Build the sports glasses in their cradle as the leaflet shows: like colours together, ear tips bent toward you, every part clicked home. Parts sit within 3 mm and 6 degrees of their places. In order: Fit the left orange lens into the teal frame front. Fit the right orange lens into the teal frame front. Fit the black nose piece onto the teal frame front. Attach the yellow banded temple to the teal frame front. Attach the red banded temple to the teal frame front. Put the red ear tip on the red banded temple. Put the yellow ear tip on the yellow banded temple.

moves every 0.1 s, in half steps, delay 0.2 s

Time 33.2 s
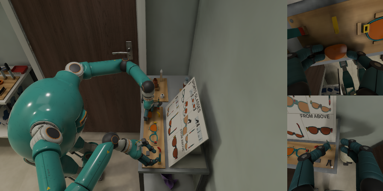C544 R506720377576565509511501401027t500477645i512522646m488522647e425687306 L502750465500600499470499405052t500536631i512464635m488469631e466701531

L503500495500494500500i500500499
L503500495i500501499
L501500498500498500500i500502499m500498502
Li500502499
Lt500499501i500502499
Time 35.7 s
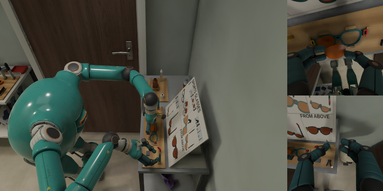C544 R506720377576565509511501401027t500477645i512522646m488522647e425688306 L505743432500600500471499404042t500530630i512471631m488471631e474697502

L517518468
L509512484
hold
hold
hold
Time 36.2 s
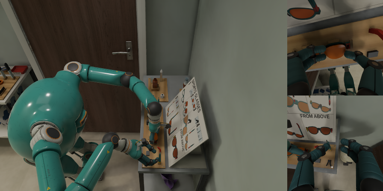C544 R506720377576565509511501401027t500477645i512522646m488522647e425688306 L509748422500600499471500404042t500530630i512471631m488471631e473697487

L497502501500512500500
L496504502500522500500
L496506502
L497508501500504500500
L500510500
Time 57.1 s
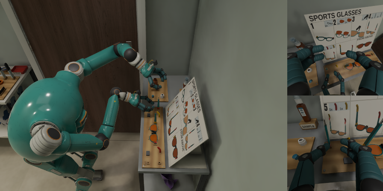C544 R507738476591541493492500400026t500478646i512521647m488521647e434749415 L522687466573561470463499407051t500534631i512467632m488466632e456682548

hold
hold
hold
R513506499t500505500i500495500m500495500
R523510499m500494500
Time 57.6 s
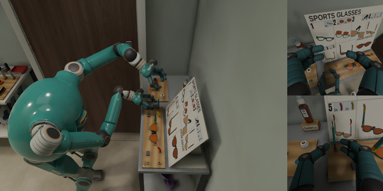C544 R511739479591541493492501400026t500478646i512521647m488521647e436745418 L522687466573561470463499407051t500534631i512467632m488466632e456682548

R523510499t500506500i500494500m500494500
R517508500500498500500t500506500i500494500m500494500
R510504500t500505500i500494500m500494500
Rt500505500i500494500m500494500
Rt500505500i500494500m500494500
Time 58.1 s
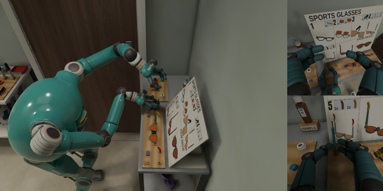C544 R516741479591541494493501400011t500485646i512514647m488514647e437745417 L522687466573561470463499407051t500534631i512467632m488466632e456682548

Rt500505500i500494500m500494500
Rt500501499i500497499m500498499
Rt500507497i500495498m500494497
R500494500t500513493i500491495m500490494
R498484499t500517491i500489494m500487494
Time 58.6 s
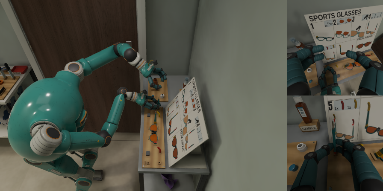C544 R516741479591541494493501400003t500489646i512508647m488509648e437745417 L522687466573561470463499407051t500534631i512467632m488466632e456682548

R493476493t500516492
R486474481i500489495
R472482459
R459488440e491536457
R454494422e489542442
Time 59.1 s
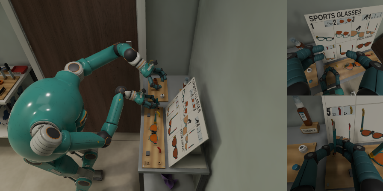C544 R514736476591541494493501400000t500491645i512508646m488508646e438745417 L522687466573561470463499407051t500534631i512467632m488466632e456682548

R458496413e485542437
R468498405e483538433
R479500403e485534429
R491502399e488528426
R501502399e490522423
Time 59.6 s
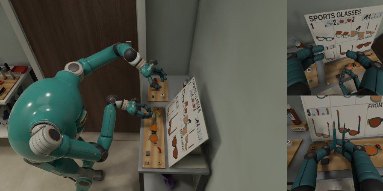C544 R503735453591541495493502400000t500491645i512508646m488508646e434756401 L522687466573561470463499407051t500534631i512467632m488466632e456682548

R512502401e492516424
R520504404e491512426
R525504410e490508430
R526504420e490504437
R521508441e490502452
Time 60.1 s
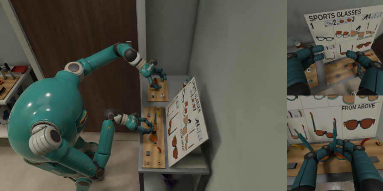C544 R505736426591541494493501400000t500491645i512508646m488508646e430762380 L522687466573561470463499407051t500534631i512467632m488466632e456682548

R514512461
R509508480
hold
hold
hold
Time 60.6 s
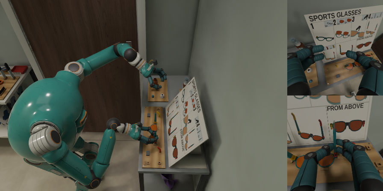C544 R509738414591541494493501400000t500491645i512508646m488508646e427763368 L522687466573561470463499407051t500534631i512467632m488466632e456682548

R500500500493496503500
R497500501489490505500
R497502501
R500506500
R502508501
R500506500
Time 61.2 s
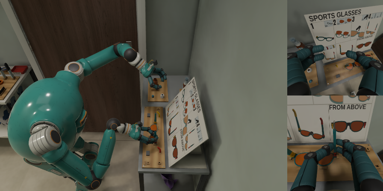C544 R509738414591542496497496400000t500491645i512508646m488508646e428762367 L522687466573561470463499407051t500534631i512467632m488466632e456682548

R500504500
R500502500500498500500
R500500500
hold
R500500500
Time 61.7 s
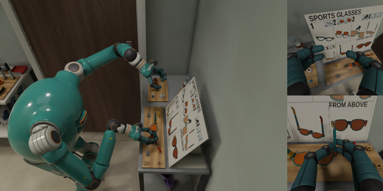C544 R509739414591542497498496400000t500491645i512508646m488508646e427762366 L522687466573561470463499407051t500534631i512467632m488466632e456682548

R500506500
R500512500
R500512500
R500510500
hold
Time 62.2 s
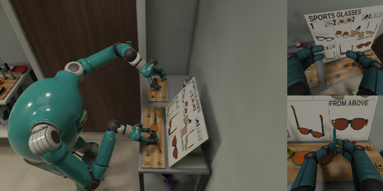C544 R509740414591542497498497400000t500491645i512508646m488508646e426763366 L522687466573561470463499407051t500534631i512467632m488466632e456682548

hold
R500506500t500511495i500491496m500491496
R500504500t500504499i500497499m500497499
R500502500t500499500i500501500m500501500
Rt500498500i500502500m500502500
Rt500497500i500503500m500503500
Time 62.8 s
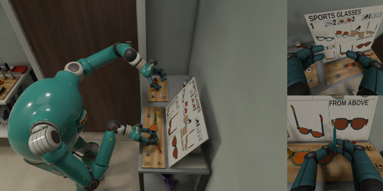C544 R509741414591542497498496400001t500490645i512509647m488508647e426763366 L522687466573561470463499407051t500534631i512467632m488466632e456682548

R497500501t500496500i500504500m500504500e502498497
R484494501t500489500i500511500m500511500e499500497
R470492498t500491500e491504496
R463496487501502491500e469512481
R464500471501504481500e450516460
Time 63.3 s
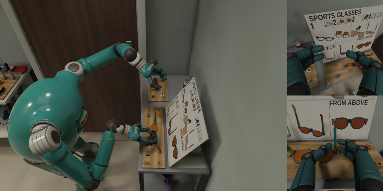C544 R507740414591542497498496400017t500482645i512516647m488516647e426763366 L522687466573561470463499407051t500534631i512467632m488466632e456682548

R478508458502504472500t500499500e436514444
R496512453504504469500m500501500e434506437
R517516458502504472500e450498446
R535518463501504477500e471494461
R540520477503502485500e490496479
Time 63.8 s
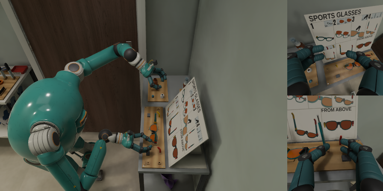C544 R501741405597523494494500400026t500478645i512521647m488521647e413766355 L522687466573561470463499407051t500534631i512467632m488466632e456682548

R537518489502500494500e505496493
R522510496
hold
hold
hold
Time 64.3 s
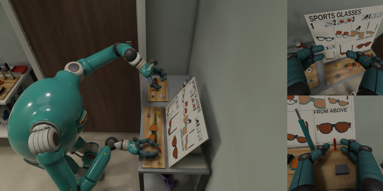C544 R510745400599514493493501400027t500478645i512521647m488521647e410765349 L522687466573561470463499407051t500534631i512467632m488466632e456682548

R509504501t500505500i500495500m500495500
R517508500
R517508500t500505500i500495500m500495500
R514508500t500505500i500495500m500495500
Rt500505500i500495500m500495500
R503502499t500505500i500495500m500495500
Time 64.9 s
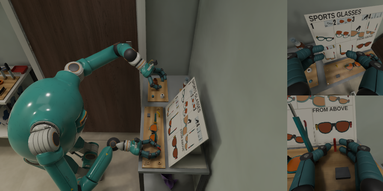C544 R512746400599514493493501400018t500482645i512517647m488517647e411765350 L522687466573561470463499407051t500534631i512467632m488466632e456682548

Rt500505500i500495500m500494500
Rt500505500i500495500m500494500
Rt500505500i500495500m500494500
R500498500t500502499i500498499m500498499
R500492500t500507496i500495497m500494497
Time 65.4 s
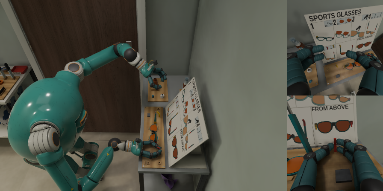C544 R513747400599514493493501400004t500489646i512511647m488510647e411764350 L522687466573561470463499407051t500534631i512467632m488466632e456682548

R500484500498500499500t500512494i500491496m500491495
R500470500t500513494i500491496m500489495e518492495
R497456501i500490496e525490495
R487440501e528490502
R477422501e533490508
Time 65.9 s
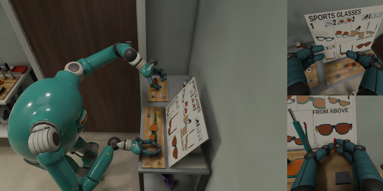C544 R513743400599513493493500400002t500490645i512509646m488509647e413764350 L522687466573561470463499407051t500534631i512467632m488466632e456682548

R471412507e542488519
R471412517e552488533
R482436541e553490553
R494464561e546494568
R502482557e532496559
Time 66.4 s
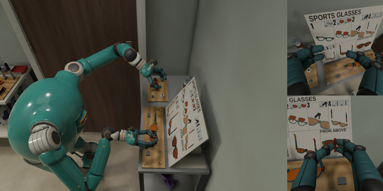C544 R507722402599513493493500400002t500490645i512509646m488509647e424761353 L522687466573561470463499407051t500534631i512467632m488466632e456682548

R505492542e522496539
R505498521
R501500506
hold
hold
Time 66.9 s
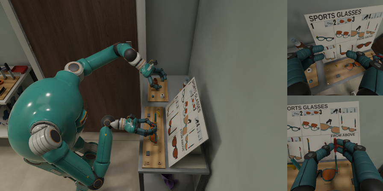C544 R507717414599514493493500400002t500490645i512509646m488509647e432759366 L522687466573561470463499407051t500534631i512467632m488466632e456682548

R503504499498500499500
R503508499496500499500
R502510501
R502510501
R500508500
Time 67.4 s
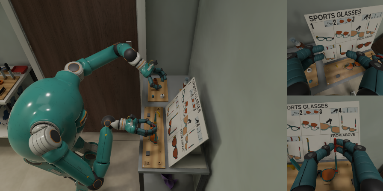C544 R508718414599513493493499400002t500490645i512509646m488509647e432760365 L522687466573561470463499407051t500534631i512467632m488466632e456682548

R500508500
hold
hold
hold
R500506500
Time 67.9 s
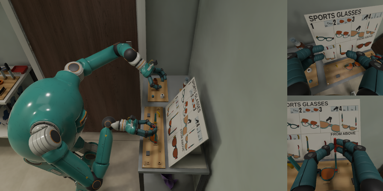C544 R508720414599513493493498400002t500490645i512509646m488509647e430760365 L522687466573561470463499407051t500534631i512467632m488466632e456682548

R500512500
R500516500
R500518500
R500516500
R500516500
hold
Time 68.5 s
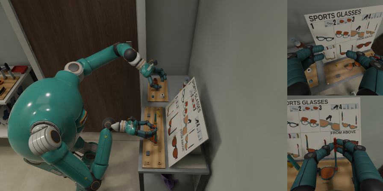C544 R508722414599512493493498400002t500490645i512509646m488509647e428761364 L522687466573561470463499407051t500534631i512467632m488466632e456682548

hold
Rt500509496i500493497m500492497e503498495
R502504501t500503499i500498499m500497499
Rt500499500i500501500m500501500
R500504500t500498500i500502500m500502500
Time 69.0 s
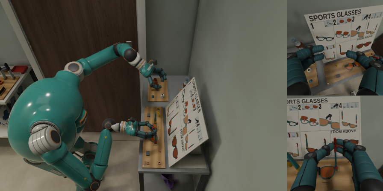C544 R507723414599512493493498400002t500490645i512509646m488509647e428761363 L522687466573561470463499407051t500534631i512467632m488466632e456682548

R500502500t500497500i500503500m500503500
R497496501t500496500i500504500m500504500
R480494501t500490500i500510500m500510500
R462496506
R451506529e484512523
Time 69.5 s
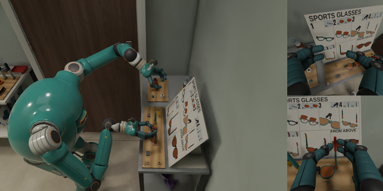C544 R507723414599513493493498400009t500486646i512513647m488513647e428761363 L522687466573561470463499407051t500534631i512467632m488466632e456682548

R449516557e486514541
R462526580e487514561
R478536596502500501500e492510572
R493538602503498499500e498502574
R505536603503498499500e502496572
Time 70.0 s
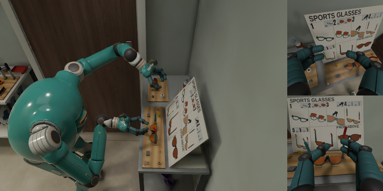C544 R496726425599513493493498400026t500478646i512521647m488521647e424765373 L522687466573561470463499407051t500534631i512467632m488466632e456682548

R520536598e508488569
R533538593e513484565
R548540579502498501500e519480554
R558536564e524478543
R555530540e522480528
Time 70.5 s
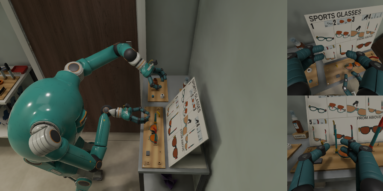C544 R499736453599513493493500400026t500478646i512521647m488521647e426763392 L522687466573561470463499407051t500534631i512467632m488466632e456682548

R545526519e516486511
R528516505
hold
hold
hold
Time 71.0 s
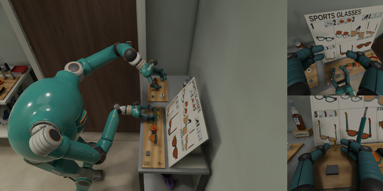C544 R512744463599513494494501400026t500478646i512521647m488521647e430758399 L522687466573561470463499407051t500534631i512467632m488466632e456682548

R508506498502502501500t500505500i500495500m500494500
R516512499501504503500
R517512500t500505500i500495500m500494500
R516510499t500505500i500495500m500494500
Rt500505500i500495500m500494500
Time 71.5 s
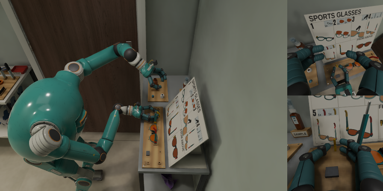C544 R513745463599514493492501400020t500481646i512518647m488518647e431758400 L522687466573561470463499407051t500534631i512467632m488466632e456682548

Rt500505500i500495500m500494500
Rt500505500i500495500m500494499
Rt500505500i500495500m500494499
Rt500501500i500495500m500499500
Rt500501499i500499499m500498499
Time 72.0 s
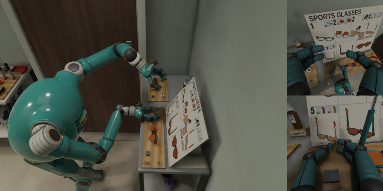C544 R515746463599515492492501400005t500488646i512511647m488510647e431758400 L522687466573561470463499407051t500534631i512467632m488466632e456682548

R500494500t500506497i500496498m500494497
R500482500t500512495i500494497m500491496
R497466501t500515493i500491496m500489495
R496450499t500513494i500490496e513490506
R488430492e517488507
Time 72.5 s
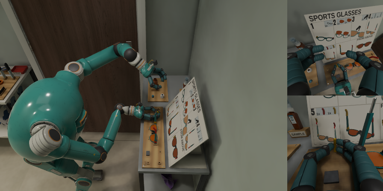C544 R515745462599515492492501400002t500489645i512509647m488509647e432757400 L522687466573561470463499407051t500534631i512467632m488466632e456682548

R480414486e516486509
R474402485e517482514
R473402479e519482515
R480426462e514492497
R487458448501500498500e507504476
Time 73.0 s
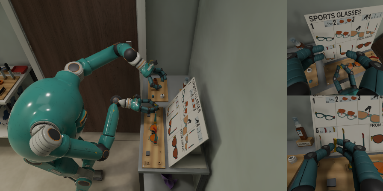C544 R511724460599515493493501400001t500490645i512509646m488509647e436754402 L522687466573561470463499407051t500534631i512467632m488466632e456682548

R497494452
R504520466
R504520483
hold
hold
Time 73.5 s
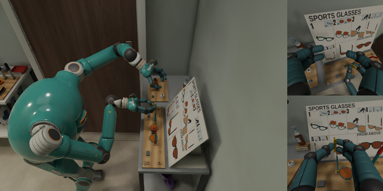C544 R508716449599514493493502400001t500490645i512509646m488509647e436755397 L522687466573561470463499407051t500534631i512467632m488466632e456682548

hold
R502500501497504501500
R502502504496508502500
R502502504495512504500
R501502503496512502500
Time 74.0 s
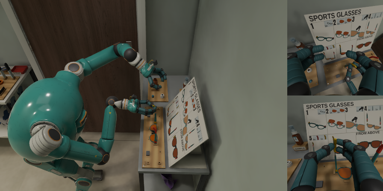C544 R509717449599514491491500400001t500490645i512509646m488509647e436756397 L522687466573561470463499407051t500534631i512467632m488466632e456682548

R502506501497506501500
R499508502
R500508500
R500506500
R500504500
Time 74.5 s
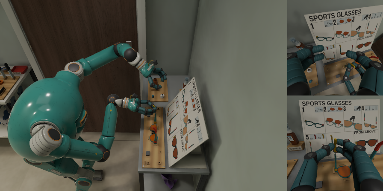C544 R509719449598515485485498401001t500490645i512509646m488509647e436754401 L522687466573561470463499407051t500534631i512467632m488466632e456682548

hold
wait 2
R500508500
R500514500
R500516500
R500516500e500502493
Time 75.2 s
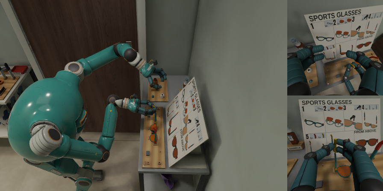C544 R509720449598515485485498401001t500490645i512509646m488509647e435755400 L522687466573561470463499407051t500534631i512467632m488466632e456682548

R500516500
R501516498
hold
hold
R503506499t500509497i500492497m500491497
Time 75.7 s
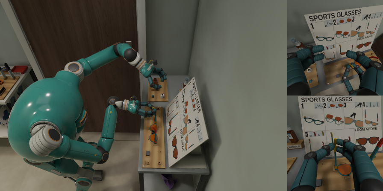C544 R509723449598515485485498401001t500490645i512509646m488509647e435756399 L522687466573561470463499407051t500534631i512467632m488466632e456682548

R503504499t500503499i500497499m500497499
Rt500499500i500501500m500501500
R501502498t500498500i500502500m500502500
Rt500497500i500503500m500503500
R497498501t500496500i500504500m500504500
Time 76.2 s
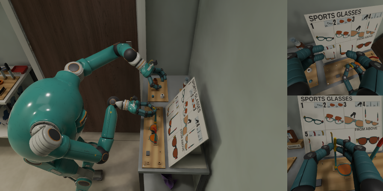C544 R509723449598515485485498401004t500489646i512510647m488510647e435756399 L522687466573561470463499407051t500534631i512467632m488466632e456682548

R483496500t500488500i500512500m500512500
R462490498t500485500i500516500m500516500
R445474491i500513500
R436458483e471512521
R437444471e469510527
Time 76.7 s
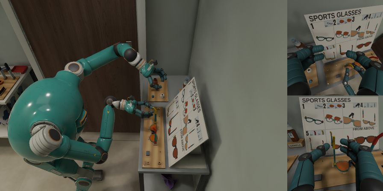C544 R503721449598515485485497401031t500475646i512523647m488523647e433757399 L522687466573561470463499407051t500534631i512467632m488466632e456682548

R442440465e463506536
R451446469e475500533
R464458475
R483476486
R495492497
